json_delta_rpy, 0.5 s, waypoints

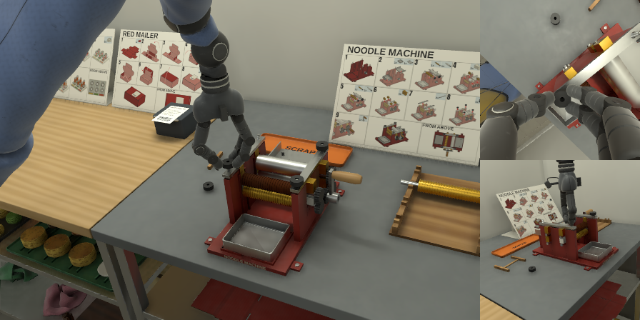R 432 -643 191, 0 0 -100, 22 -98 0, 17, tips 0 -20 175, 15 19 177, -15 20 177. Base. Camera -506 -666 760, 85 -1 -52, -7 -99 -11

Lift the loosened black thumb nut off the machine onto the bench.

{"arm": {"position": {"x": -1.0, "y": -0.7, "z": 12.0}, "rotation": {"roll": 0.0, "pitch": -0.1, "yaw": 0.2}, "grip": 0.01, "thumb": {"thumb_x": 0.0, "thumb_y": 18.0, "thumb_z": -8.0}, "index": {"index_x": 0.0, "index_y": -14.2, "index_z": -5.2}, "middle": {"middle_x": 0.0, "middle_y": -14.3, "middle_z": -5.2}}}
